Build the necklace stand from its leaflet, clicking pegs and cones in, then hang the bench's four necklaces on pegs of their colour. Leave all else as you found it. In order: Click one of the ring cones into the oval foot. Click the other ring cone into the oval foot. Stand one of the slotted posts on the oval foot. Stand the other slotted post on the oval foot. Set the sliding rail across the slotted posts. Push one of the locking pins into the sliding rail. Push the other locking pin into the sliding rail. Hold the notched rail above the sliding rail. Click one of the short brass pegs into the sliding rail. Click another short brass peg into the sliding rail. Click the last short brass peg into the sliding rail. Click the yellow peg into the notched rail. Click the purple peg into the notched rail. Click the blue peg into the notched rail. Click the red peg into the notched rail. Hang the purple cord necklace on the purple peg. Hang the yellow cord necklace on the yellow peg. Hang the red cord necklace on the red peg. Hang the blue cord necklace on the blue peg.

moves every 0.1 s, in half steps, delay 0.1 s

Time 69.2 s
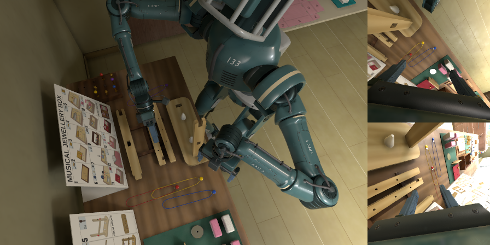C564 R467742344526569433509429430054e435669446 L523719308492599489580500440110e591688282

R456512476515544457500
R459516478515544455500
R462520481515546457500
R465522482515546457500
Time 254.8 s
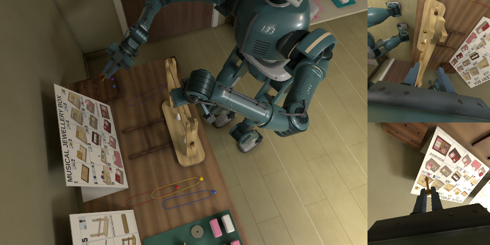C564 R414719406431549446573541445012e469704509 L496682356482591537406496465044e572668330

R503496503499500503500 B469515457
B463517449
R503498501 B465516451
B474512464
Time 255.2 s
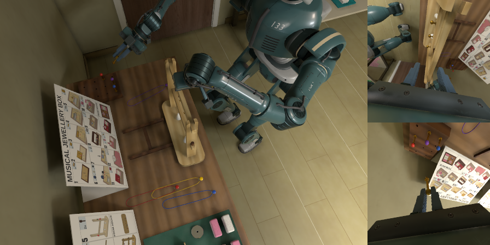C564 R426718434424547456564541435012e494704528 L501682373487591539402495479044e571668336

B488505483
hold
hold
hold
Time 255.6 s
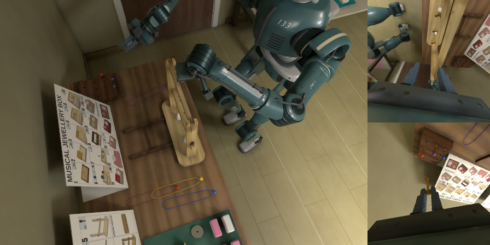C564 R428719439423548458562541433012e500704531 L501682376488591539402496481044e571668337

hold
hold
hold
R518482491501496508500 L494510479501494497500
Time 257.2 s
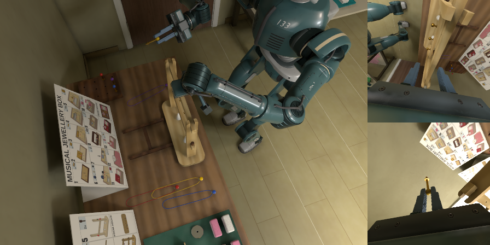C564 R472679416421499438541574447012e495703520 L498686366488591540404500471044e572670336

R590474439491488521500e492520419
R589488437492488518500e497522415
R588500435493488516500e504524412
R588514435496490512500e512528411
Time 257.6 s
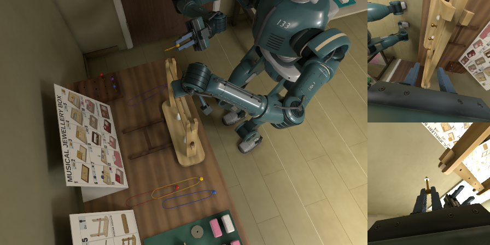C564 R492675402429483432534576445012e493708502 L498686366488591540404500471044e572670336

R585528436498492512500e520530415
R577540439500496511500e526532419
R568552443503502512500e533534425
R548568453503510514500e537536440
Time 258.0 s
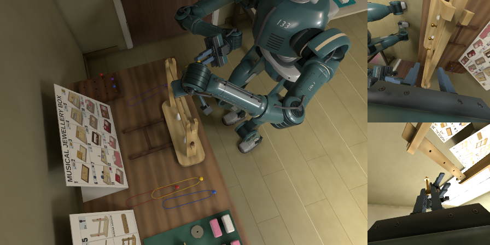C564 R510681389433476430530579446012e497714483 L498686366488591540404500471044e572670336

R525574464504516516500e533534459
R493554477504512509500e515516483
R470526484501506504500e499502503
R476508492
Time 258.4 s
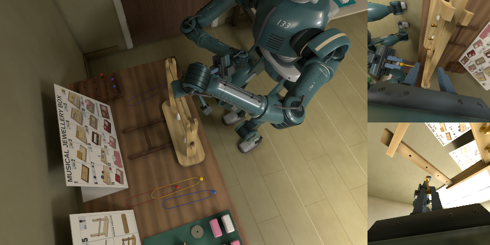C564 R513694382429472435518582445012e503721474 L498686366488591540404500471044e572670336

hold
R498498501
hold
R500500500
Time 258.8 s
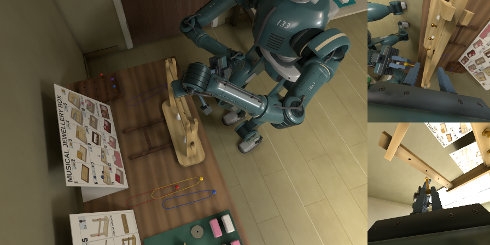C564 R511694381429472435517582445012e503720475 L498686366488591540404500471044e572670336

hold
hold
hold
R502500499
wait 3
L486514501
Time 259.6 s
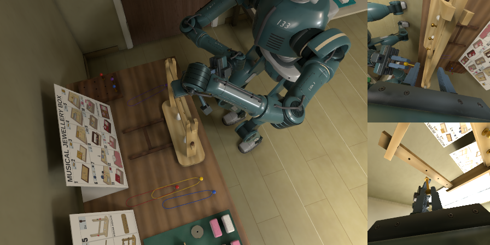C564 R511694381429472435517582445012e503720475 L498686366488591540404500471044e572670336

L474528504501500502500
L476536510
L486538514
L493536516
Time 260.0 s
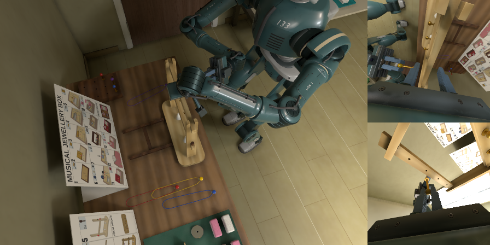C564 R511694381429472435517582445012e503720475 L494691367488590541404500471044e569672338

L497532514
L498520507
hold
hold
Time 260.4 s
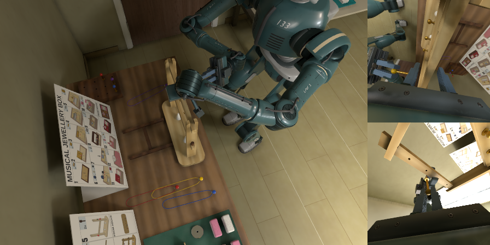C564 R511694381429472435517582445012e503720475 L493697370487590541404500471044e569676338

L500500500500500500460
L500500500500500500460
L500500500500500500460
L500500500500500500467
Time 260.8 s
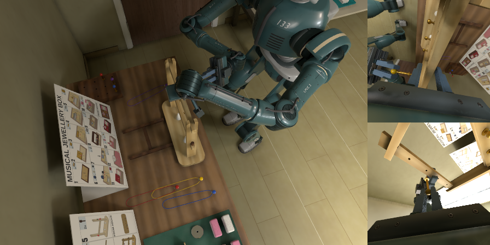C564 R511694381429472435517582445012e503720475 L493697370487590541404500471028e569676338

hold
hold
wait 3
L500508500
L500516500
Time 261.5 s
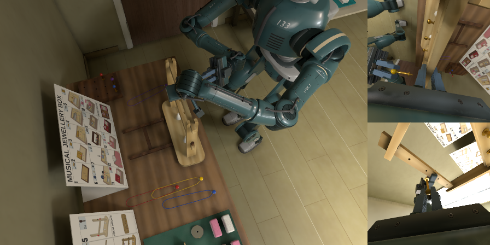C564 R511694381429472435517582445012e503720475 L493697370487590541404500471013e569676338

L500524500
L497532499
R497502497 Le507510495
hold
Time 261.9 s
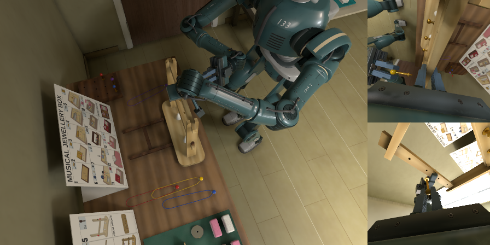C564 R511694381429471435517582445012e503720475 L494697370487590541404499471013e570676337

hold
hold
R489500494
R479500491
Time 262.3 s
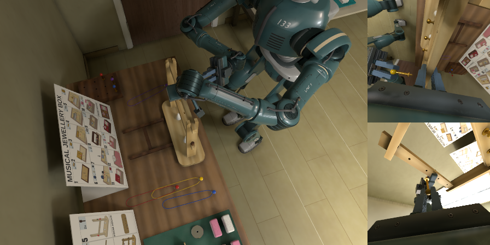C564 R511694381429471435517582445012e503720475 L494697370486590541404499471013e570676337

R474502489500498500500
R476502488
R478500489
R481500490502498499500
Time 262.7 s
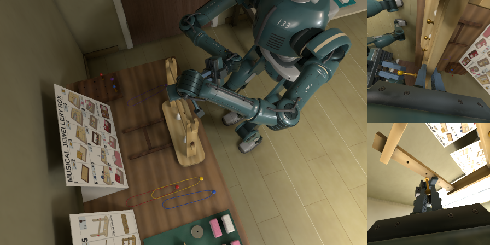C564 R507694379430471435517582445012e502719476 L493697370486590541404499471013e570676337

R482502492
R483502494
R484502493
R484500493
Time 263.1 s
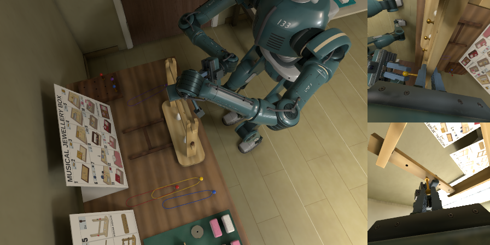C564 R504694378430472434518582446012e501719477 L493697370486590541404499471013e570676337

hold
hold
hold
L503534503
R488500498
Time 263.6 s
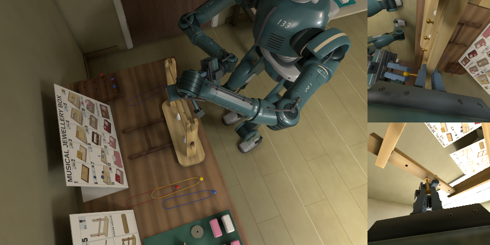C564 R503694378431472434518582446012e501718477 L493697370486590541404498471013e570676337

R485502495 L506534504
R480500493e496490500 L506534504
R474500493e494488502 L509534505
R467498498e492490507 L511534506
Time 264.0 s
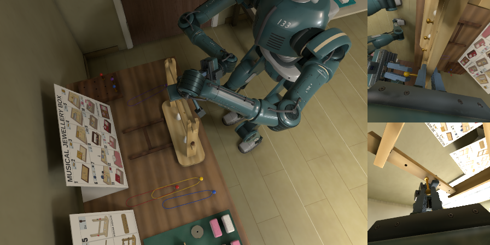C564 R503693377432472433519582446012e500717477 L493697370484590540405497469013e571676336

R466502501e495494509
R470504499e496496506
R471508497499506498500
R472508494
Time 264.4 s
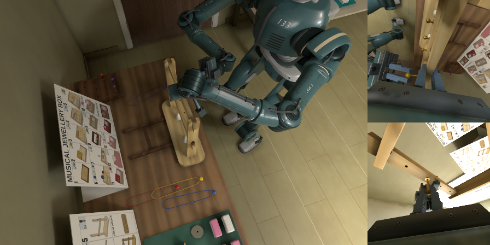C564 R502693378432471432519582446012e499717479 L494697371484590540405497469013e571676336

R472506494
R472502494
hold
hold
R482502498 L506534504
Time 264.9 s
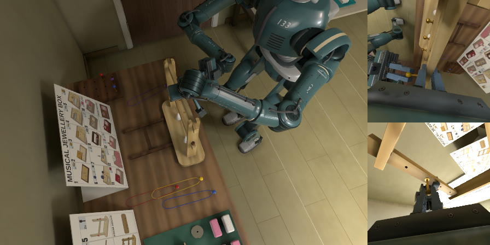C564 R502694377432471433519582446012e500717478 L493697370483590540405497468013e571676336

R492504501 L501534502
R494504500 L499534498
R493504498502502499514
hold
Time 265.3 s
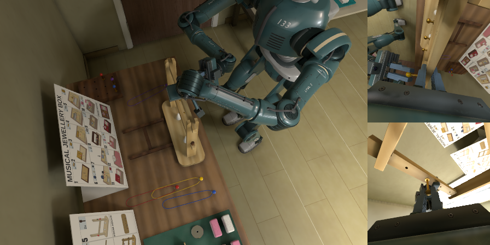C564 R502694378431472434518582446012e500718478 L493698370486590541404498471013e570676337

hold
hold
hold
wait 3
R494504496
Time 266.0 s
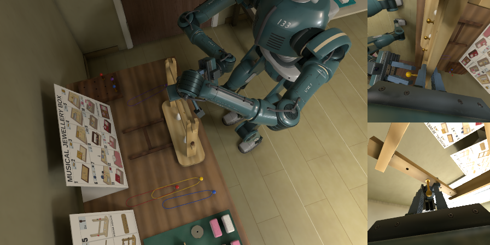C564 R501694378430472434518582446026e500718478 L493698370486590541404498471013e570676337

hold
hold
hold
L499516498
L499502498499500496522
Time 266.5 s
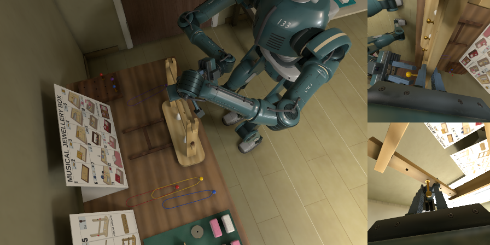C564 R501694378430472434518582446026e500718478 L493698370486590541404499471013e570676337

L500500500
hold
hold
hold
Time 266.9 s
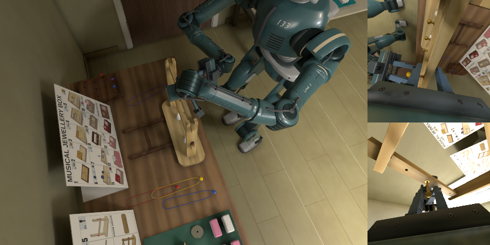C564 R500694377430472434518582446026e500718478 L494697370488590541404500471035e569676337

hold
hold
R523502510 L503480492
R544506524e509512496 L504460483500500500509
R536518552e502514527 L505448485
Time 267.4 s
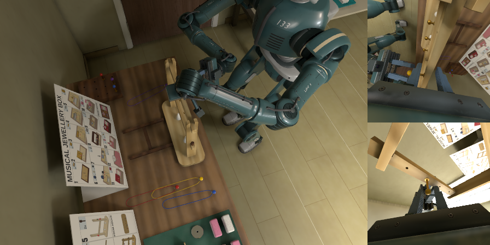C564 R505695380430472434518582446026e501719478 L494693368487591541404500471035e569673338

R512532579e494516567 L502450495
R490538594e492512594 L492468524500498500500
R476540596e493502606 L483488554500496500500
R460542589e495490612 L483500556
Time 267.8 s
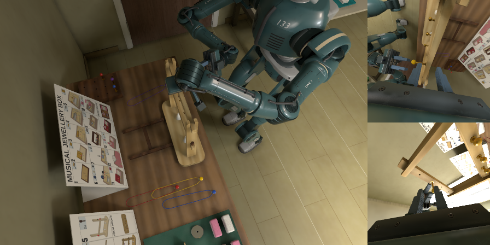C564 R505701396430472434518582446026e500721490 L493686371487590541405500470035e568669340

R444542582499502498500e500482610 L486500542500498500500
R429544571497508486500e506482590 L493500520500498500500
R418546558493514472500e509486565
R409548547492520458500e505490541
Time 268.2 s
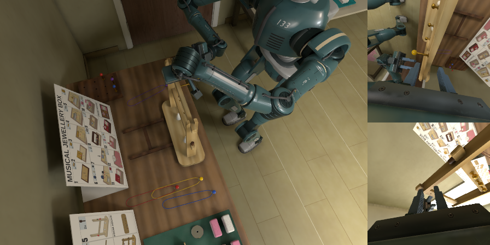C564 R492711413426476437522580444026e499718513 L491686379487591540405500469044e565668343

R403550536492526447500e500492522
R400550529491528444500e498492505
R399548523490528442500 L500500500
R400548518490528442500
